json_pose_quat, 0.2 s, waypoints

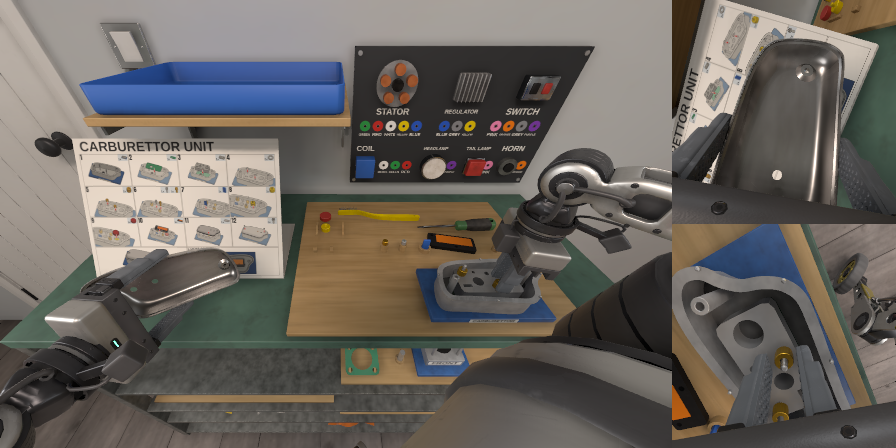R 176 -449 88, 0 0 -100, -69 72 1, 23. L 446 45 135, 71 -68 -20, -25 3 -97, 89. Base. Head -33 40. Camera 111 -46 449, 64 -42 -64, -54 -84 0
{"right": {"position": [0.176, -0.449, 0.088], "rotation": [0.001, 0.373, -0.928, -0.003], "gripper": 0.023}, "left": {"position": [0.446, 0.045, 0.135], "rotation": [0.202, -0.359, 0.688, -0.598], "gripper": 0.089}, "base": [0.000, 0.000, 0.000], "head": [-0.575, 0.698]}

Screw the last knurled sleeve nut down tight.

{"right": {"rotation": [-0.001, 0.582, -0.813, -0.004]}, "left": {"position": [0.446, 0.045, 0.136], "rotation": [0.202, -0.359, 0.687, -0.598], "gripper": 0.079}}
